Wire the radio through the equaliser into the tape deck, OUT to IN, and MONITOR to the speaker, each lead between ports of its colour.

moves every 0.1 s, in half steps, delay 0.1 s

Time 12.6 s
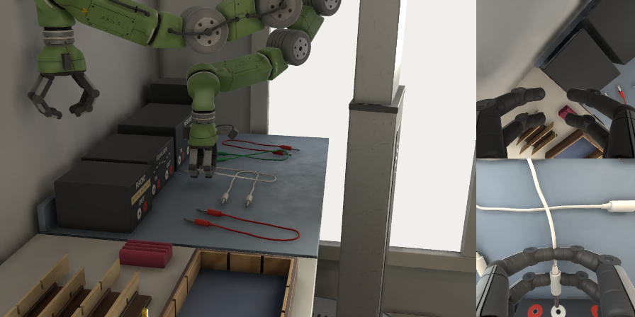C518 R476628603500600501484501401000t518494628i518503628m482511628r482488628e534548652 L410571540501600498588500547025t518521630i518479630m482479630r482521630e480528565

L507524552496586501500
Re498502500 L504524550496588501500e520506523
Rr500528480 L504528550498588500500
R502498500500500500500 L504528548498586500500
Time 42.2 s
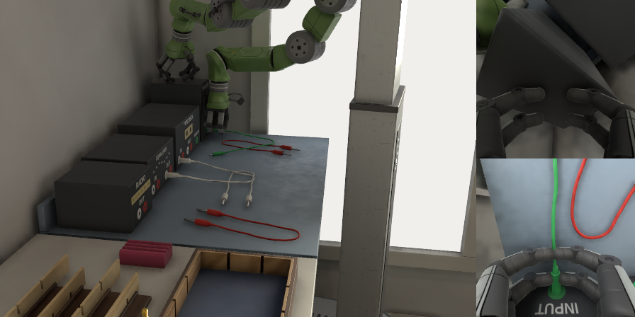C518 R482630717497600501482500402000t518493628i518503628m482510629r482489628e549551679 L447584723484594530412500453026t518521630i518479630m482477630r482522630e495522636

R498500498t500484503i500520503m500511502r500488502 Lt500508503i500489504
Rt500491502m500509502r500490503
Rt500498500i500505501m500503501r500496501
Ri500499500 Lt500506503i500490504
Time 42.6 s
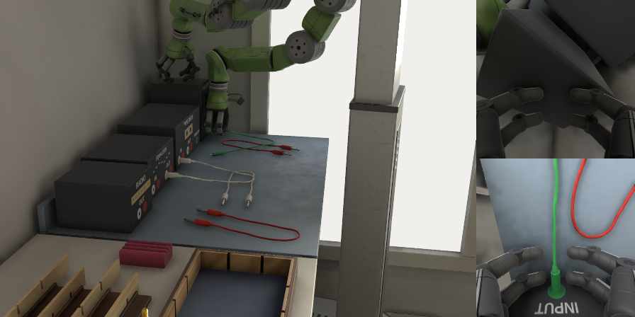C518 R481630717497600501482500402029t519478631i518523630m482522631r482478631e548551679 L447584723484594531412500453032t518525630i518477630m482476630r482523630e495522636

Ri500498500m500499500r500501500 L503510493t500505503
Rt500501500 L503498493t500505503
R502494498 L507488481498492498500t500504503i500491504
R506482497 L516476459497480496500
R508462497 L529476432497462492500t500494498i500507497m500504499r500496499
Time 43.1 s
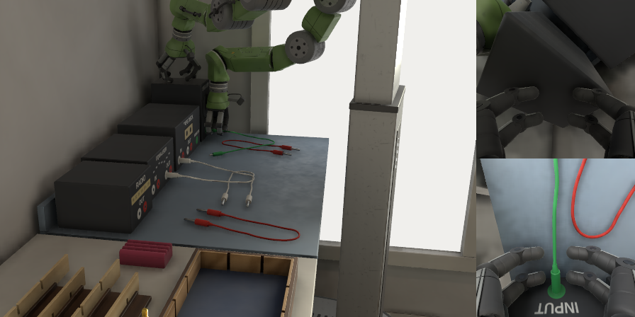C518 R481630718497600501482500402026t519479631i518521630m482521631r482479631e549551679 L448583721484594529413500451044t519529633i518469634m482476630r482523630e496523635

R510436496 L545490401494444489500t500485492i500523489m500515493r500485493
R509422494 L558508385491430485500t500500497i500501497m500502500r500498500
R505418495500498500500 L566522386491422483500t500500499i500499500r500502502
R500430498500500500500 L570540397491420483500t500504502i500499502m500496503r500504503
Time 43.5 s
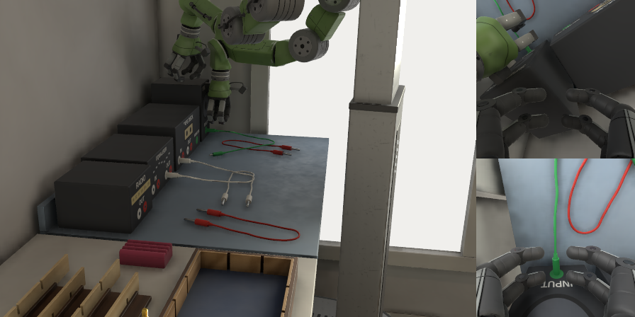C518 R483618717497600501482500402026t519479631i518521630m482521631r482479631e552549677 L456581703482596520436504423022t518519628i518482628m482485627r482515627e504532623

R494452501 L572558411491420483500t500495499i500512497m500506498r500494498
R492474501500502498500 L577574424493420481500t500498501i500501501m500499501r500502501
R496490501 L578586434493422481500i500499501r500503501
L576590445495426483500m500495502
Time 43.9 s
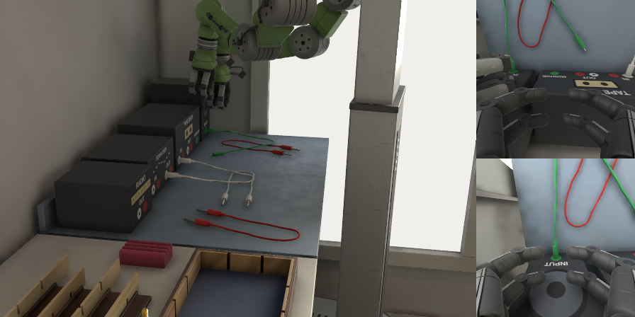C518 R482607717497600501481500402026t519479631i518521630m482521631r482479631e551547678 L472592684487599506490505401022t518521629i518483629m482484629r482516629e512541611

L573588451497430484500
L560574460500444486500
L542550471500462490500
L522526484501478494500
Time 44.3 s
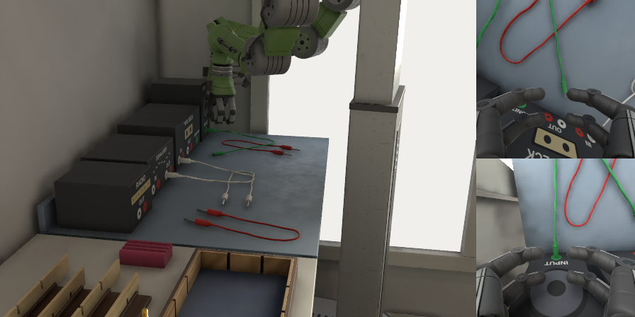C518 R482607717497600501481500402026t519479631i518521630m482521631r482479631e551547678 L487611674497600499538501408026t519521631i518479630m482479630r482521630e517548603

L509510494
hold
hold
hold
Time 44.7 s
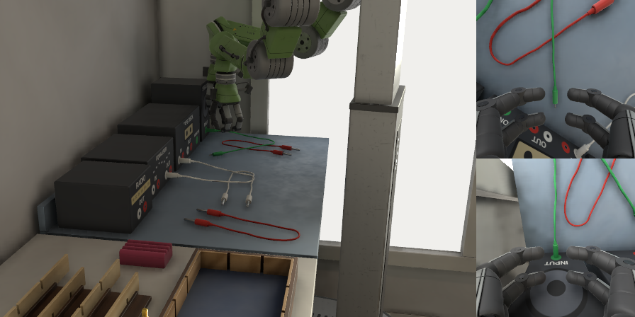C518 R482607717497600501481500402026t519479631i518521630m482521631r482479631e551547678 L490614672500600500547500412026t519521631i518479630m482479630r482521630e518549601

L502510498500498500500
L500526498500496500500
L498552498502494500500
L498568500502492500500
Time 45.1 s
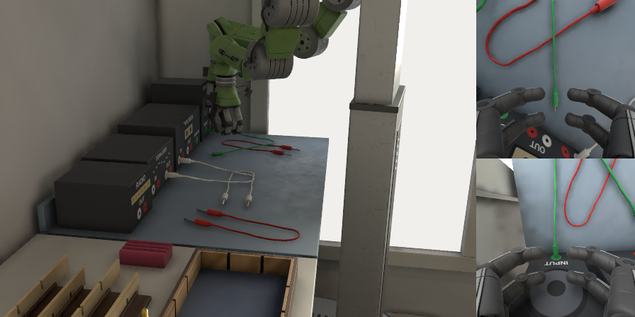C518 R482607717497600501481500402026t519479631i518521630m482521631r482479631e551547678 L489618672500600500549499413026t519521631i518479630m482479630r482521630e518549601

L498568500
L500558500500498502500
L502544498
L501530496
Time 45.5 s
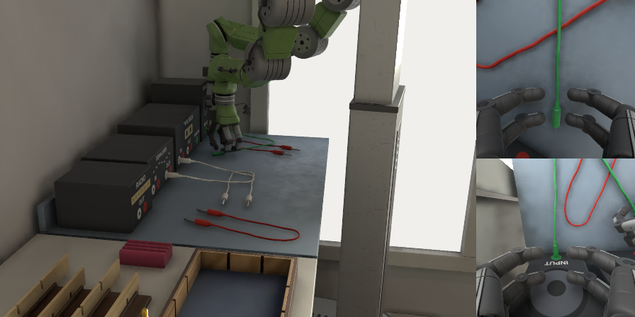C518 R482607717497600501481500402026t519479631i518521630m482521631r482479631e551547678 L489632673500600499551499414026t519521631i518479630m482479630r482521630e517551603

L502514498
L501506496
Lt500494501i500504501m500504501r500496501
hold
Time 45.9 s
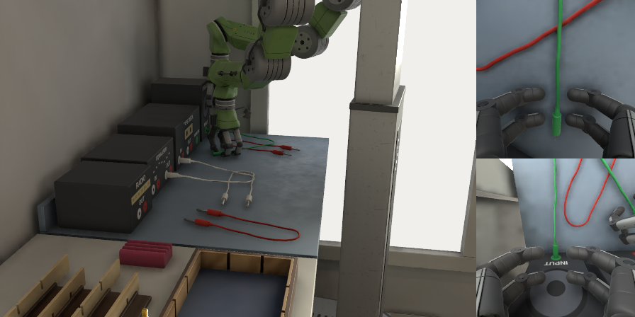C518 R482607717497600501481500402026t519479631i518521630m482521631r482479631e551547678 L489634673500600500551500414026t518521630i518479630m482479630r482521630e517551604

Lt500495500i500504500m500505500r500496500
Lt500497500i500505500m500505500r500495500
Li500505500m500505500r500495500
hold
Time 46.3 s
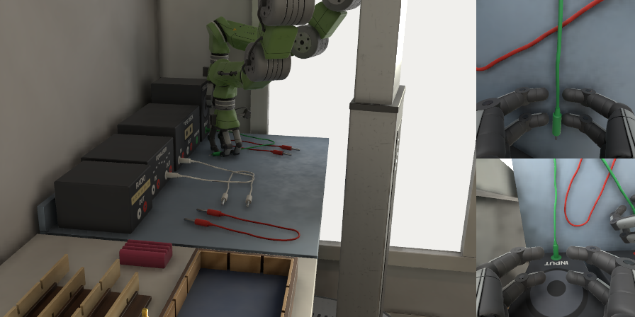C518 R482607717497600501481500402026t519479631i518521630m482521631r482479631e551547678 L489634673500600500551500414014t519515630i518484630m482485630r482516630e517551604

Lt500498501i500504501m500504501r500496501
Lt500497501i500504501m500504501r500496501
Li500504501m500499501r500501501
Lt500496500i500505500m500499500r500501500
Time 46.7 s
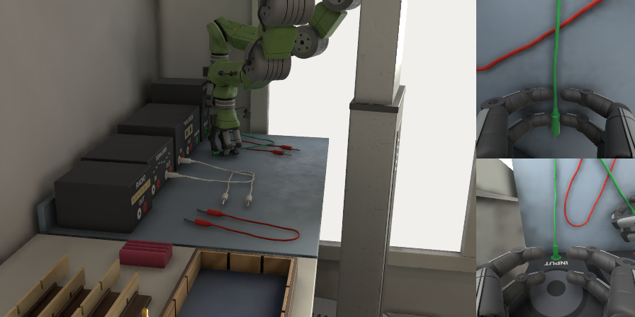C518 R482607717497600501481500402026t519479631i518521630m482521631r482479631e551547678 L489634673500600500551500414007t519512631i518489631m482488631r482513631e517551604

Lt500496500i500505500
Lt500496500i500505500
Lt500496500i500505500
Li500505500
Lt500501500i500501500m500501500r500499500
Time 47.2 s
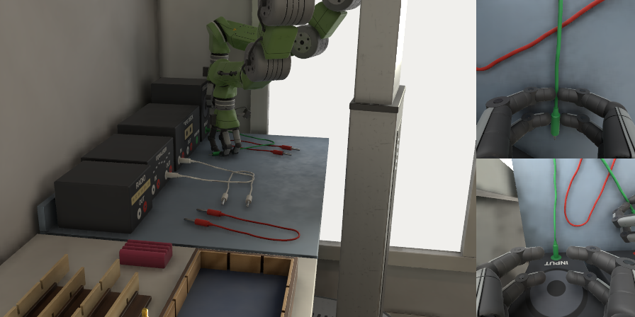C518 R482607717497600501481500402026t519479631i518521630m482521631r482479631e551547678 L489634673500600500551500414000t519508631i518493631m482487630r482514630e517551604

Lt500493495i500513492m500513493r500487493
Lt500485489i500523482m500523484r500477484
Lt500480485i500529475m500529477r500471477
L503492495i500527477r500473479
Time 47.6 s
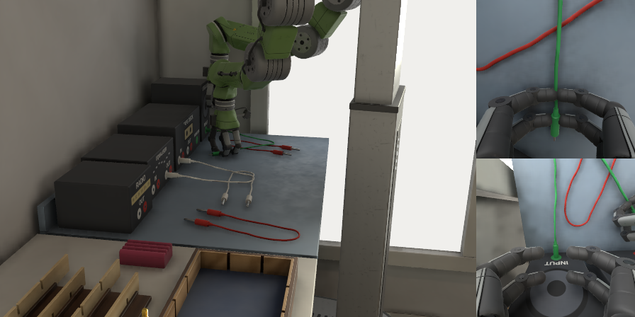C518 R482607717497600501481500402026t519479631i518521630m482521631r482479631e551547678 L489634673500600500551500414000t519506628i518496628m482489628r482511628e517551604

L501470496m500528479r500473480
L500452498m500527480
L502446498
L502458498
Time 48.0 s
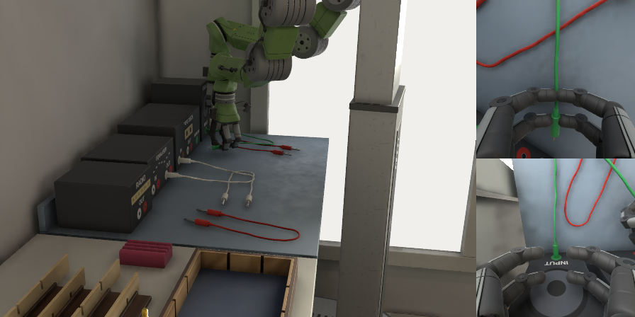C518 R482607717497600501481500402026t519479631i518521630m482521631r482479631e551547678 L489628673500600500551500414000t519505628i518496628m482490628r482511628e518551602

L502478498
L500494500
hold
hold
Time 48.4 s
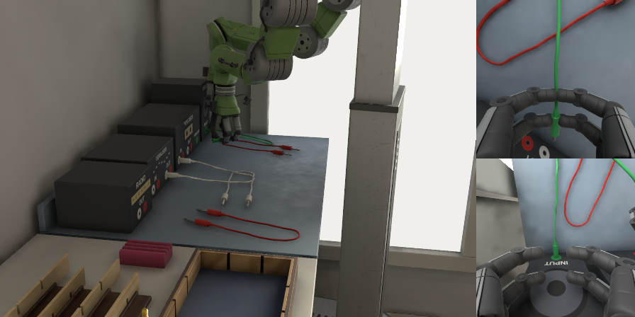C518 R482607717497600501481500402026t519479631i518521630m482521631r482479631e551547678 L489624673500600500551500414000t519505628i518496628m482490628r482511628e518550602

hold
hold
hold
L500500498
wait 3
R504482499 L500498502502510502500
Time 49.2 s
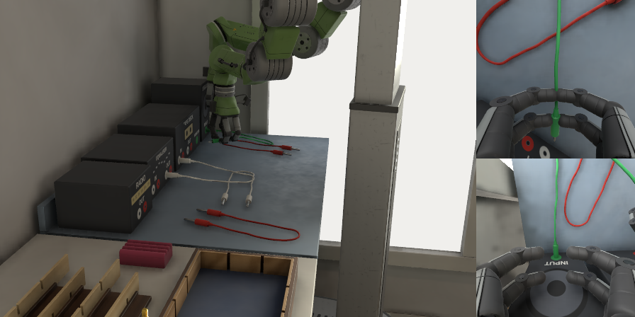C518 R482607717497600501481500402026t519479631i518521630m482521631r482479631e551547678 L489624673500600500551500414000t519505628i518496628m482490628r482511628e518550602

R506460501500498502500 L498500511506524501500
R506424499501494504500 L494508527508546501500
R499400494501490504500 L493514542507566503500
R469398487501476504500 L498518547501574504500
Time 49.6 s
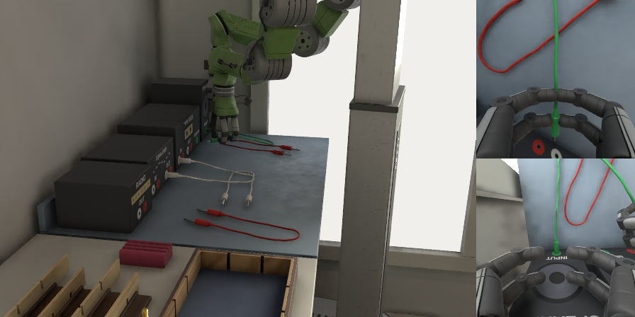C518 R483602718496600501482500402026t519479631i518521630m482521631r482479631e552545678 L488624675500600502541502409000t519505628i518496628m482490628r482511628e517550603

R437414474501460504500 L503520542494570503500
R410442456500446502500 L495520531494550503500
R395470438500436502500 L487516518496528503500
R390492423501432504500 L489508506498512502500
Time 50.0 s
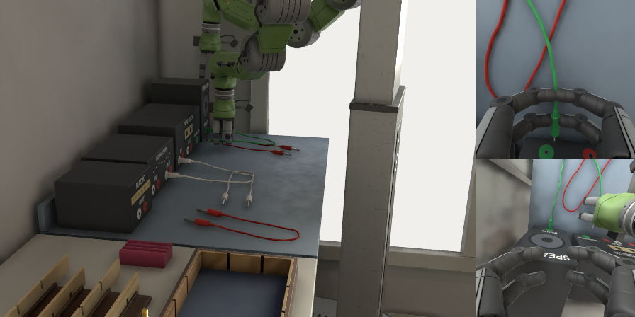C518 R471581713492600500509501400026t519479631i518521630m482521631r482479631e543539681 L487629685499600501488501401000t519505628i518496628m482490628r482511628e514546614

R393506416499430504500
R397526426497428507500
R397544442495428507500
R405564467493434507500
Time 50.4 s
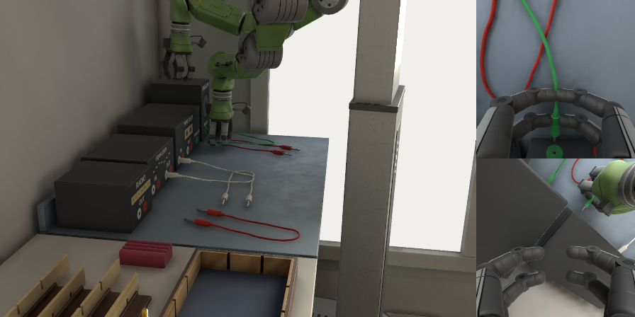C518 R448583697492600496557501418026t519479631i518521630m482521631r482479631e527535682 L486630686498600500483500401000t519505628i518496628m482490628r482511628e513546616

R418574485493444505500
R449570496495466505500
R475556498497484505500
R486544500 L502500498
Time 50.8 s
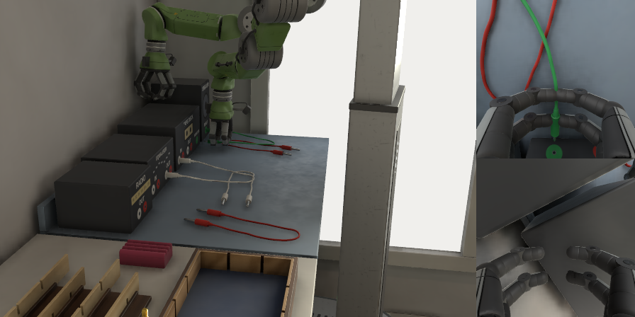C518 R432597693493599488584499445026t519479631i518521630m482521631r482484630e512533684 L486630686498600500483500401000t519505628i518496628m482490628r482511628e513546616

R488538500r500493501
R488526502r500493501
Ri500499502r500491501
Ri500499503r500491501 L494502499500500498500
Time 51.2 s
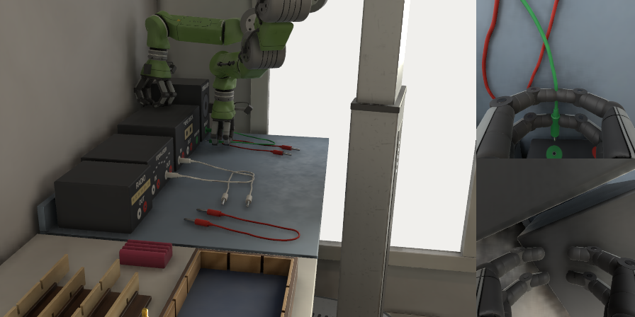C518 R432601692489599488585503447026t519480629i518522628m482521631r482484630e512535684 L487630685497600501483500401000t519505628i518496628m482490628r482511628e513546616

Rt500499502i500499504r500490501
Rr500489501 L492502501
Ri500499505r500488501 L483502505
Rt500499503r500488501 L471502507500498498500
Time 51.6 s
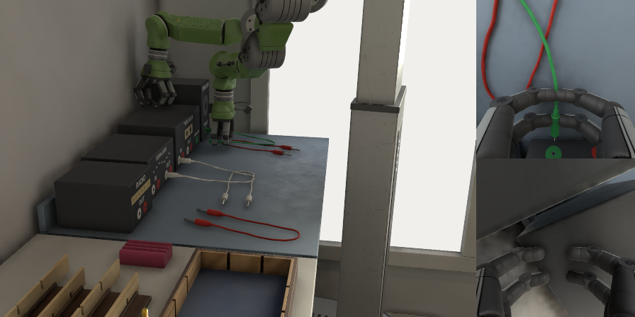C518 R432601692489599488585503447026t519479629i518521628m482521631r482483630e512535683 L487630685498600500483500401000t519505628i518496628m482490628r482511628e513546616

Rr500487501 L463504508500496498500
Ri500500506 L463504508
Rr500486501 L468504505
Rt499500503i500500506r500485501 L472502505
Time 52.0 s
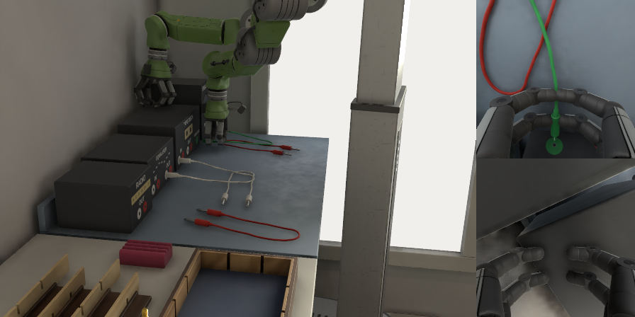C518 R432601692490599489585503447026t519479630i518521629m482521631r482483630e512535683 L481630687498600500485500401000t519505628i518496628m482490628r482511628e510544620

L468500505
Rt500500504i500501507r500484501 L463500506
R486522502 L461500507
Rr500483501 L457498509
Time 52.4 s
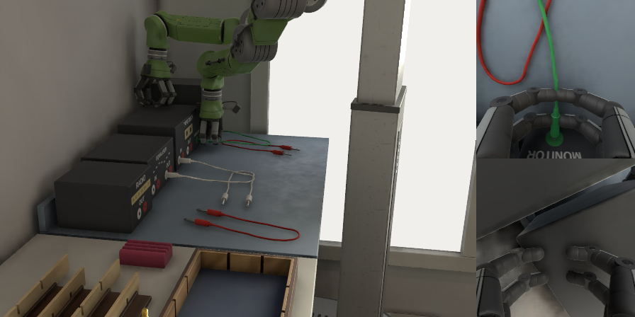C518 R432601692491599489585502447025t518479630i518520629m482521631r482482630e511534684 L478630687499600500485500401000t519505628i518496628m482490628r482511628e507542622

Ri500503506r500483500 L457496509
L459496509
L467498508
Rt500502502i500505505r500484500 L475500506
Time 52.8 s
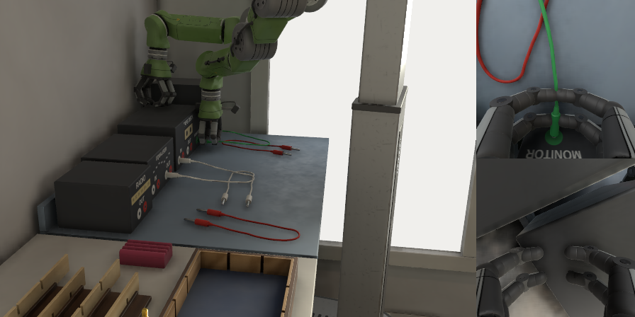C518 R433601692491599489585502447025t518478631i518519630m482521631r482480630e511534684 L477630687499600499485499401000t519505628i518496628m482490628r482511628e507541623

Ri500505506 L483500505
Ri500506506 L487502504
Rr500483501 L487502504
Ri500506506 L487502504
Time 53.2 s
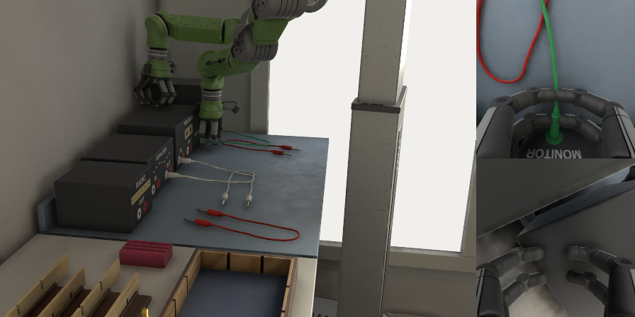C518 R432601692490599489585503447025t518478631i518519630m482521631r482480630e511535683 L477630687497600500485500401000t519505628i518496628m482490628r482511628e507542622

Rt500502502i500507506r500482501
hold
Ri500508507
R484520503t500503503 L482500503
Rr500482500 L479498506499500496500
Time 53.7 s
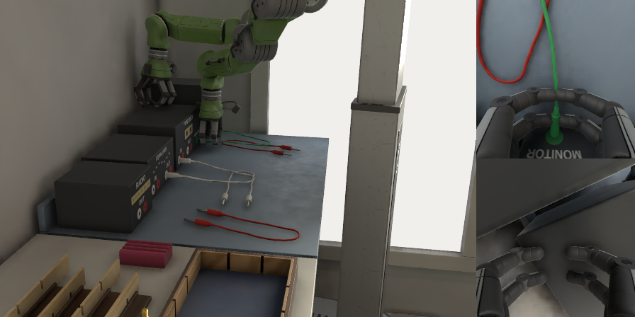C518 R432601692490599489585503447025t518478631i518520630m482521631r482480631e512535683 L477630687498600500485500401000t519505628i518496628m482490628r482511628e507542622

R484518503i500509507 L467496508
Rt500503502 L457496509
L461498507
Ri500510507r500481500 L464498506
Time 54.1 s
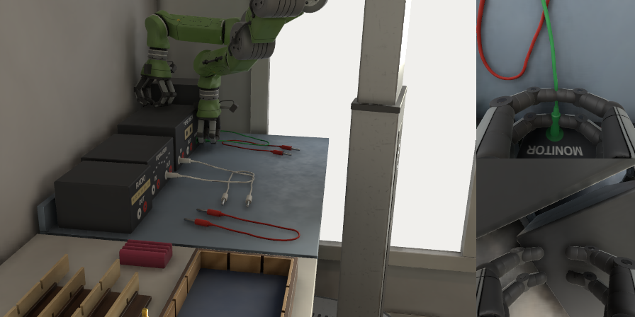C518 R432601692490599489585503448025t518478631i518519630m482521631r482480631e512535683 L476629687500600499485499401000t519505628i518496628m482490628r482511628e506541623

L473500507
Ri500511507 L483500505
L492502503
Ri500512507 L500504502
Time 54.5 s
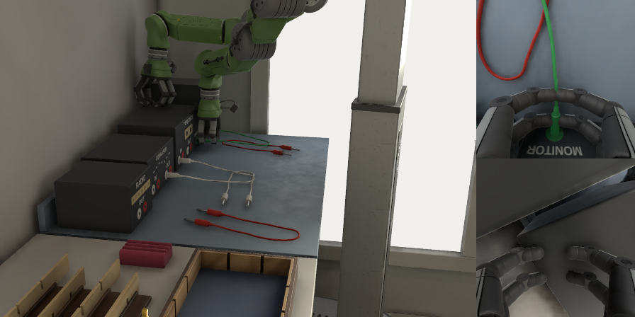C518 R432601692490599489585503448025t518478631i518520630m482521631r482480631e512535683 L477629687499600500485499401000t519505628i518496628m482490628r482511628e506541623

Rt500504501r500480500 L500504500
Ri500512507
Ri500512507
Ri500513507
Rt500500501i500516507m500502500r500477499 Lt500483487i500526478r500473480
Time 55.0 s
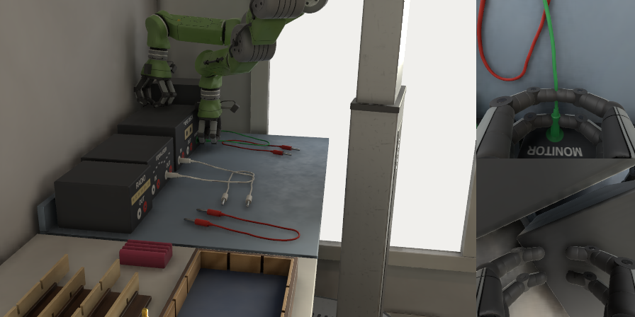C518 R432601692489599489585503448025t518479631i518520630m482521631r482480631e513535683 L477629688499600500485500401000t519505628i518496628m482490628r482511628e507542622

R484512503497500496500i500517507r500476499 L496504501t500490492i500518486m500519487r500480487
R486508502500500500500t501499501m500502500r500475499 Lt500504500i500499498m500503498r500496498
R484506503i500519508 L494504501t500514502i500485502m500490502r500509502
Rt500499502r500476499 Lt500516502i500481502m500488502r500511502
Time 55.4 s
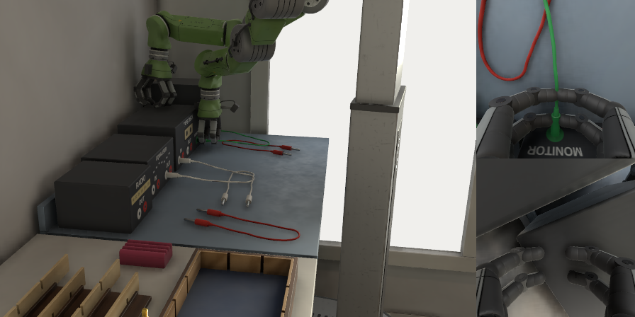C518 R432601692488599490585505448025t519479631i518519629m482523631r482477630e514536683 L477629688499600500485500401000t519508628i518495628m482489629r482512629e507542622

Rt500498502i500521508 Lt500515502i500481502m500488502r500511502
Ri500522508 L494502499t500505501i500492501m500494501r500506501
Rt500497502i500523508 L494502499i500499500m500499500r500501500
R484502503i500524509 Lt500498500i500502500m500501500r500499500
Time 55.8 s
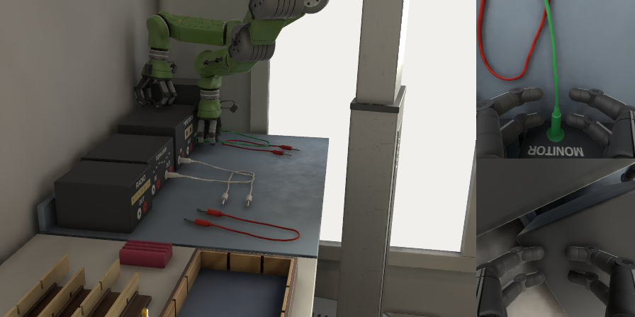C518 R432601692488599490585505448025t519479631i518519629m482523631r482477631e514536683 L476630688499600500485500401030t519523631i518477630m482478630r482522630e507542622

R484494503495500495500t500496502i500525509
R482478499494502491500i500526508r500477498
R472446480495516493500
R462416454497530496500t500500499r500480498 L498498498
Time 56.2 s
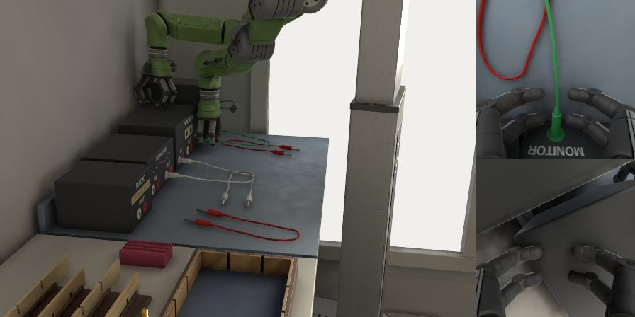C518 R433599691492599488584500446041t519475632i518532635m482523631r482474631e513535683 L476630688499600500485500401027t519522631i518479630m482479630r482521630e507542622

R453394425500544498500i500496499 L501484496
R448388405502552498500t500504499i500494497m500498500r500491500 L505470493502502500500
R448390395501556496500i500486494r500502500 L511464490502520500500
R454396394501556496500i500486495 L518466485500544500500
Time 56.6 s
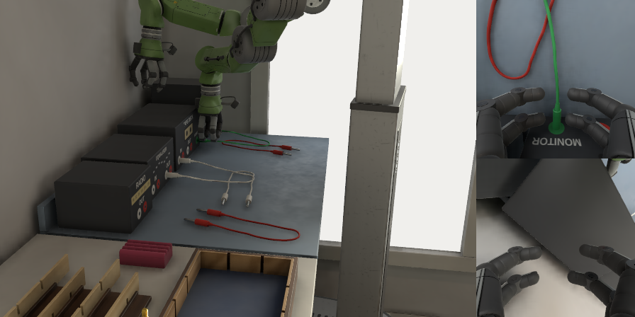C518 R428581675487599490559499419044t519477631i518537635m482523631r482470631e512532678 L477625688499600500483500401027t519522631i518479630m482479630r482521630e508543620

R465408396501554496500i500487497r500505500 L527476481500566498500
R476420405502552498500i500490499r500505500 L535486478498582498500
R490440429502540498500 L543492477498588500500
R500460453502526498500t500498499i500497499m500497499r500503499 L546492474500590500500
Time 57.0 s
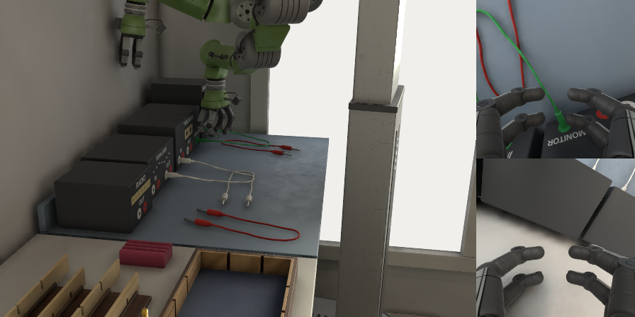C518 R421563655485599496522500403028t519479631i518523631m482521631r482476630e505525668 L483621684500600500437500422027t519522631i518479630m482479630r482521630e512545614

R504480477500512500500t500503497i500491495m500490495r500510496 L544492474500590500500
Rt500500499i500498499m500498499r500502499 L543492477500590500500
Rt500504499i500493498m500495498r500507498 L539492477500590500500
Rt500499502i500504503m500506503r500496503 L541494477498590500500
